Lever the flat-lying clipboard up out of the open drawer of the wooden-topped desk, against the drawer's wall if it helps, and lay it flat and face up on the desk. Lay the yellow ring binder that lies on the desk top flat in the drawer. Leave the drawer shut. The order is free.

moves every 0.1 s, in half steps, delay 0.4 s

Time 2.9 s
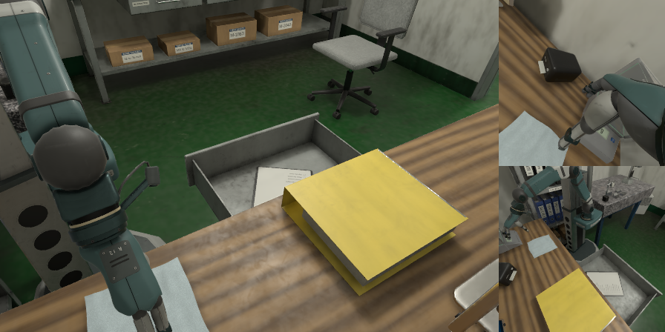C541 R469615303501600500554500416096t515488623i521606624m504606625e402545397

hold
R500494500
R500482500e500484500
R500468500e500466500
R500454500e500456500
R500450500e498456501
R500450500e498458501
R500456500e500458500
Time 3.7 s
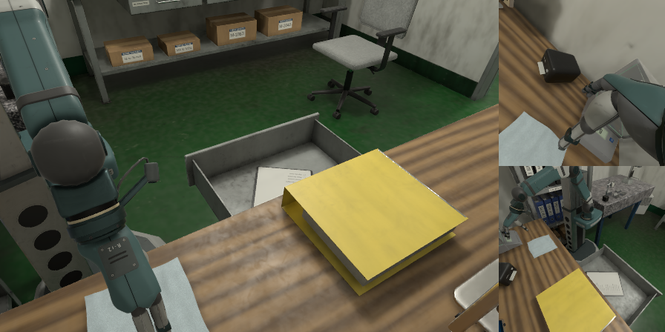C541 R469611303501600500554500416096t515488623i521606624m504606625e402542398

R500460500e500458500
R500460500e500458500
R500460500e500458500
R500466500e500458500
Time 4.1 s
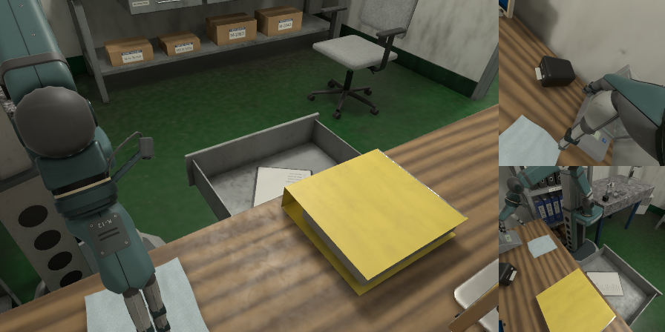C541 R469602303501600500554500416096t515488623i521606624m504606625e402535398

R500480500e502468499
hold
hold
hold
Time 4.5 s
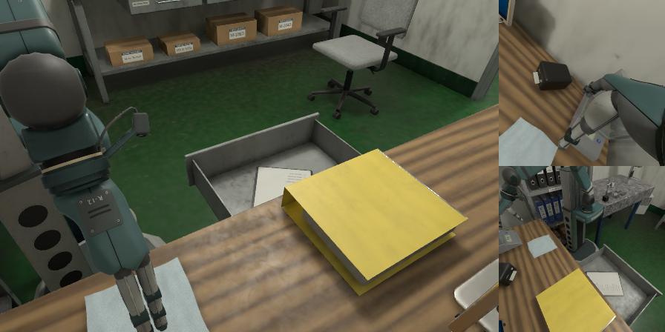C541 R469593303501600500554500416096t515488623i521606624m504606625e402526398

hold
hold
R503502513
R505506529502498499500
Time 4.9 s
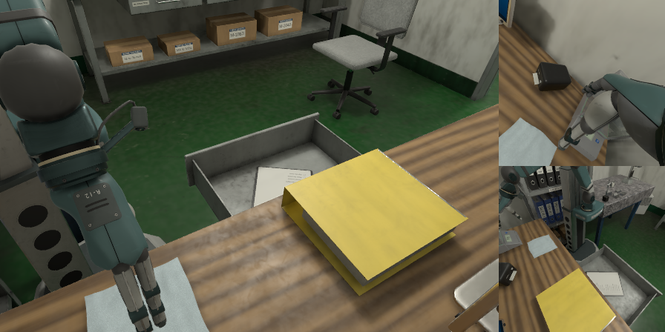C541 R469592303501600500554500416096t515488623i521606624m504606625e402522397

R509514557502496499500
R512520580503494498500
R517524596505492496500
R517526603506492498500
R520528606506490498500
